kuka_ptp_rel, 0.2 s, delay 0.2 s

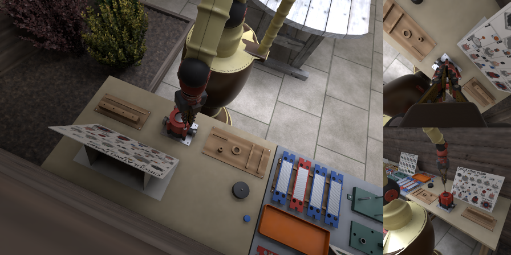R joints -3 -4 33 109 -1 41 -45, 468 19 1025, 0 -1 -100, 74 -67 0, 4. Torso joints 257. Base. Camera 827 124 1756, -41 -9 -91, -39 92 8

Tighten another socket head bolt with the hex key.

PTP_REL {A1 0.08, A2 -0.82, A3 0.23, A4 0.92, A5 0.26, A6 -1.00, A7 -25.72}
GRIP(0.0)
